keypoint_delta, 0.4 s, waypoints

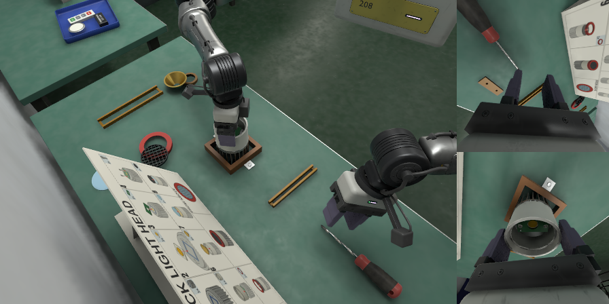R -37 610 500, 0 100 0, 17 0 99, 85. L 182 597 246, -37 91 -21, -93 -38 1, 38. Base. Camera 1537, -6 82 57, 100 7 0

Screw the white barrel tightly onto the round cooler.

R501497499506500509493500491 L502500499 B500500500
